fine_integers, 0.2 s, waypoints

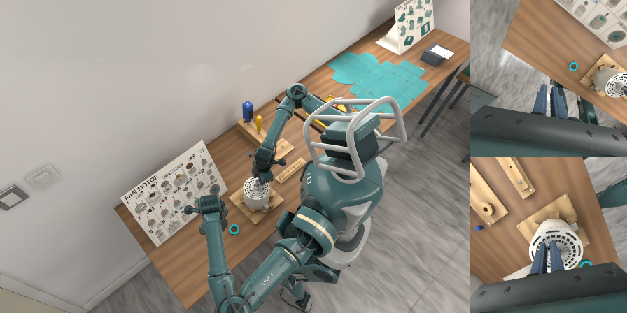R 339 -12 924, 3 -1 -100, -84 54 -3, 8. L 321 332 1079, 0 0 -100, 10 -99 0, 9. Base. Camera -11 625 2147, 35 -46 -82, -83 -56 -4
33904,-1224,92379,-14917,27425,-415,774,32078,33151,107892,31341,1608,-23,857,0,0,0

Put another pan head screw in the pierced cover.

33904,-1224,91779,-14902,27433,-399,0,32089,33165,107919,31341,1606,-24,928,-7,-5,0
